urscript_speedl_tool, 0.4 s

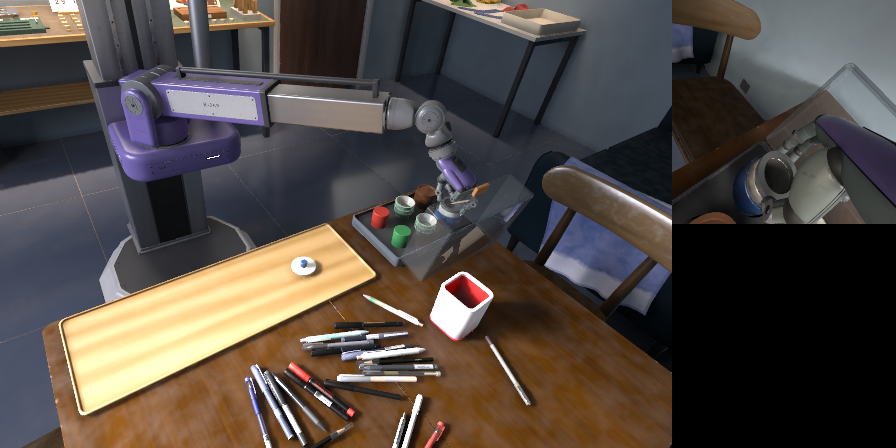R 360 599 830, 1 100 2, 81 1 -59, 50, tips 14 14 122, 25 80 123, 5 80 123, -8 29 64, -17 31 56. Base. Camera 682, 7 64 76, 99 -10 0

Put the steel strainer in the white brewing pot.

speedl(in_tool([0.001, 0.000, 0.006, 0.00, 0.00, 0.00]), a=5)
rq_move(157)
set_thumb([0.003, 0.000, 0.002])
set_index([-0.003, -0.003, 0.001])
set_middle([0.000, 0.000, 0.000])
set_ring([0.000, 0.000, 0.000])
set_little([0.000, 0.000, 0.000])
set_base([0.000, 0.000, 0.000])
